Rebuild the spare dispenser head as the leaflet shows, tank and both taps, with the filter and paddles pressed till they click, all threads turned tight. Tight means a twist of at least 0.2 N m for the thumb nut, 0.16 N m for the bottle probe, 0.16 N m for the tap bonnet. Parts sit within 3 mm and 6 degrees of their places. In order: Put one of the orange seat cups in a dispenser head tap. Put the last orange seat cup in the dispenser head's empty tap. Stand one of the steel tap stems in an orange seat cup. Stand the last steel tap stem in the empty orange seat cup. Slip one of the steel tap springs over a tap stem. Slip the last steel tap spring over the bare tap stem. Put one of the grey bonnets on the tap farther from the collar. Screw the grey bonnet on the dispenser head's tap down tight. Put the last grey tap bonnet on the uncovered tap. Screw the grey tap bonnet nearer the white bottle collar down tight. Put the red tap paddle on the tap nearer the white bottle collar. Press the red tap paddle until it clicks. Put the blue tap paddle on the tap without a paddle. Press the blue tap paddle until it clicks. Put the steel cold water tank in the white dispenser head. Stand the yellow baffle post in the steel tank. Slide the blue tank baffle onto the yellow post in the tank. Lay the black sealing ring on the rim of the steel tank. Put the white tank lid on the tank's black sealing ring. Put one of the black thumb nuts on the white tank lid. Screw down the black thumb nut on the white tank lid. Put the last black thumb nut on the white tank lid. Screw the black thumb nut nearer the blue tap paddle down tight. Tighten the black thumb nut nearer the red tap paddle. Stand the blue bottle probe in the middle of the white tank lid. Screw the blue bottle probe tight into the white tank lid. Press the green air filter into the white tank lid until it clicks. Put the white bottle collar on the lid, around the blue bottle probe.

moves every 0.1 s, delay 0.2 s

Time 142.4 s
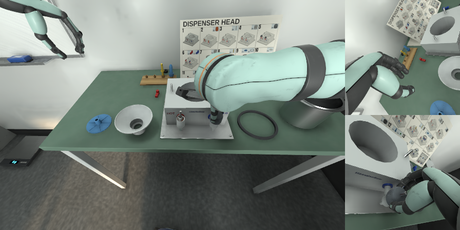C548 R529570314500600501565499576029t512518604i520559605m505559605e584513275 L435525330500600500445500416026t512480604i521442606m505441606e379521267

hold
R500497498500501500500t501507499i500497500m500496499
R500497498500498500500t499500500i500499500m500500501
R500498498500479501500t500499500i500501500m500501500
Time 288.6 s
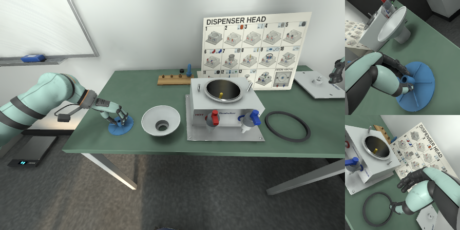C548 R589540306500600499472501596032t512517604i520561605m505561606e628531228 L442588326504600501401504484014t513475604i521449606m505448605e375558266

L519459502
L529459503
L538462504
L543466506
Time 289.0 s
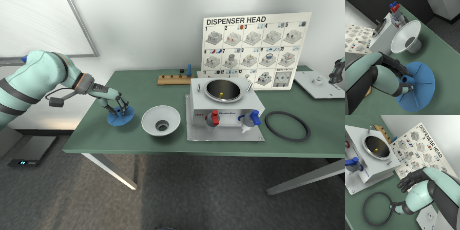C548 R589540306500600499472500596032t512517604i520561605m505561606e628531228 L450572328504600500401504484014t513475604i521449606m505448605e379551274

L546470507
L548474506t500490497i498505498
L549477506t501489497m500506498
L551480506t501488497i498506498
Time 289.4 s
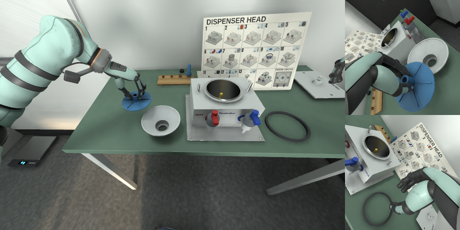C548 R589540306500600499472501596032t512517604i520561605m505561606e628531228 L470559331503600500401503484014t513475604i520449606m505448605e393547288

L552482507
L552485507
L552487507
L552490507
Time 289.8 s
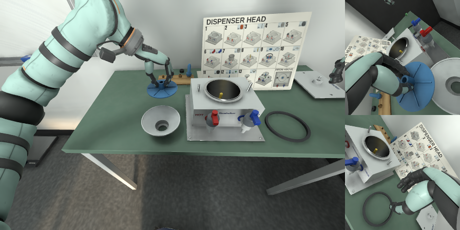C548 R589540306500600499472501596032t512517604i520561605m505561606e628531228 L493552334503600500401503484014t513475605i520449605m506448606e412542299

L553493507
L553497507
L553500507
L552507508
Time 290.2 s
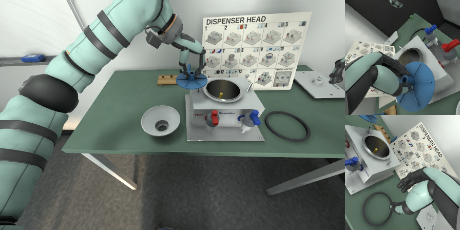C548 R589540306500600499472501596032t512517604i520561605m505561606e628531228 L516549338503600500401503484014t513475605i520449605m506448606e435537304

L548515507
L536526505
L522534503
L509532502
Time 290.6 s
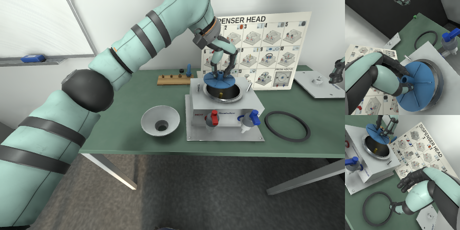C548 R588541306500600499472500596032t512517604i520561605m505561606e627531228 L537555341503600500401503484014t513475605i520449605m506448606e455538303

L501524500
L499512499t500490497i500505498m500505498
Lt499492497i500504498m500504498
hold
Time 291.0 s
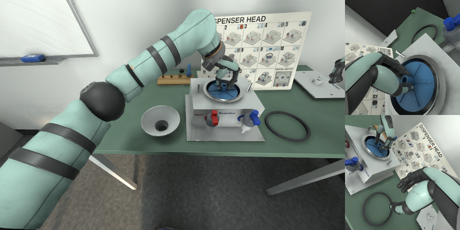C548 R588540306500600499472500596032t512517604i520561605m505561606e627531228 L540566342504600501401504484014t513475605i520449605m506448606e456544302

Li499503499
L498499499t501491498
hold
L498499499501500500500
